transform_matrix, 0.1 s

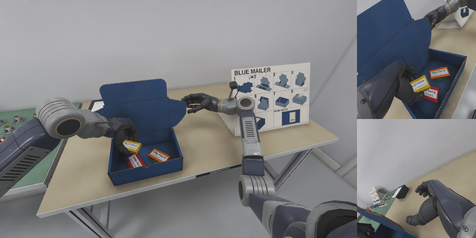R 639 -200 999, 0 98 -21, 100 0 0, 72, tips 15 3 125, 21 90 125, 4 90 125, -12 91 122, -27 92 108. L 493 49 973, -5 -16 -99, -87 49 -3, 35, tips 14 -19 124, 21 -69 126, 4 -70 125, -13 -70 122, -27 -65 109. Base. Camera 117 -22 1362, 75 -20 -62, -26 -97 0
right matrix: 0.000 1.000 0.004 0.639 0.209 -0.004 0.978 -0.200 0.978 0.001 -0.209 0.999; gripper: 0.072; thumb: 0.015 0.003 0.125; index: 0.021 0.090 0.125; middle: 0.004 0.090 0.125; ring: -0.012 0.091 0.122; little: -0.027 0.092 0.108
left matrix: -0.493 -0.868 -0.055 0.493 -0.854 0.495 -0.158 0.049 0.164 -0.031 -0.986 0.973; gripper: 0.035; thumb: 0.014 -0.019 0.124; index: 0.021 -0.069 0.126; middle: 0.004 -0.070 0.125; ring: -0.013 -0.070 0.122; little: -0.027 -0.065 0.109
base: 0.000 0.000 0.000

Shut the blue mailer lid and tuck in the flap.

right matrix: 0.000 1.000 0.005 0.639 0.209 -0.005 0.978 -0.200 0.978 0.001 -0.209 0.999; ring: -0.012 0.090 0.122
left matrix: -0.500 -0.864 -0.057 0.492 -0.850 0.503 -0.157 0.048 0.164 -0.030 -0.986 0.952; gripper: 0.020; thumb: 0.015 -0.033 0.121; index: 0.021 -0.061 0.124; middle: 0.004 -0.066 0.124; ring: -0.013 -0.068 0.121
